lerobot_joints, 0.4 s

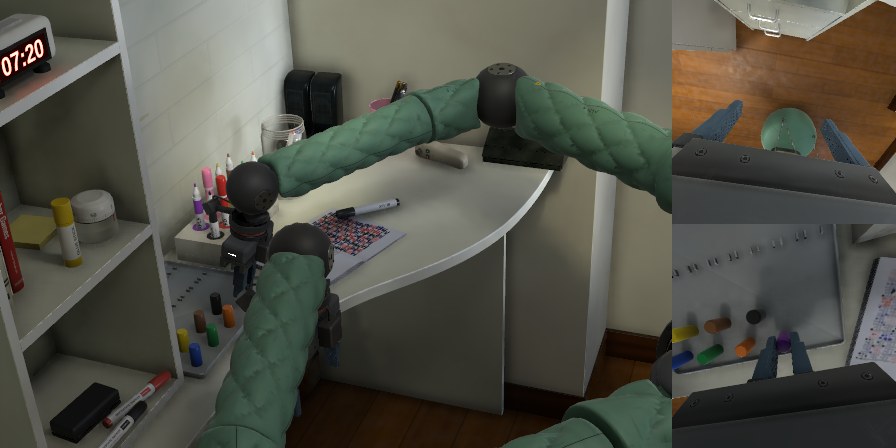R joints 94 31 -97 89 84 -78 55, 900 -82 794, 20 1 -98, 7 -100 0, 18. L joints 88 53 -80 126 94 -98 74, 613 188 865, 0 0 -100, 0 -100 0, 110. Torso joints 463. Base. Camera 9 1191 1768, 42 -77 -49, -89 -45 -7
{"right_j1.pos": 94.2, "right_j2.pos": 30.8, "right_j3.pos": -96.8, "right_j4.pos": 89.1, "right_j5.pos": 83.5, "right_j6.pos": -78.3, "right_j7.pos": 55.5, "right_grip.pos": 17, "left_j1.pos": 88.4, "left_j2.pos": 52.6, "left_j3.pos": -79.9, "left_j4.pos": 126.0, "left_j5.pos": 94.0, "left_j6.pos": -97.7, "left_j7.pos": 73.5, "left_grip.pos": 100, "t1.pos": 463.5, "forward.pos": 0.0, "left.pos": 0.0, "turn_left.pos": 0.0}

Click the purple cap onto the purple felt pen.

{"right_j1.pos": 97.5, "right_j2.pos": 30.9, "right_j3.pos": -94.7, "right_j4.pos": 83.4, "right_j5.pos": 87.3, "right_j6.pos": -81.9, "right_j7.pos": 49.1, "right_grip.pos": 0, "left_j1.pos": 88.3, "left_j2.pos": 52.6, "left_j3.pos": -80.0, "left_j4.pos": 126.0, "left_j5.pos": 93.8, "left_j6.pos": -97.6, "left_j7.pos": 73.5, "left_grip.pos": 100, "t1.pos": 465.4, "forward.pos": 0.0, "left.pos": 0.0, "turn_left.pos": 0.0}
